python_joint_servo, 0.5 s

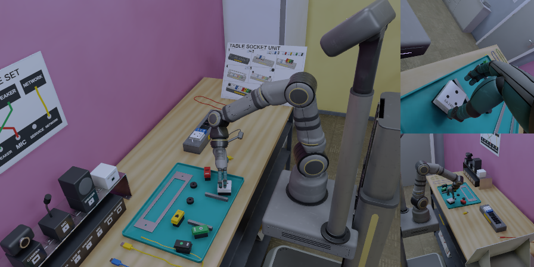R joints -24 3 -20 121 39 72 -123, 336 118 69, 0 0 -100, -32 95 0, 60, tips 13 3 105, 18 75 105, 3 76 105. Torso joints 444. Base. Camera -57 965 900, 40 -73 -56, -90 -43 -10
arm.servo_j([-0.410, 0.057, -0.349, 2.119, 0.675, 1.250, -2.150])
arm.gripper.move(0.060)
arm.move_thumb(0.013, 0.003, 0.105)
arm.move_index(0.018, 0.075, 0.105)
arm.move_middle(0.003, 0.076, 0.105)
torso.move(0.444)
base.move(0.000, 0.000, 0.000)

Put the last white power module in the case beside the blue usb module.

arm.servo_j([-0.398, 0.113, -0.347, 2.161, 0.713, 1.188, -2.229])
arm.gripper.move(0.061)
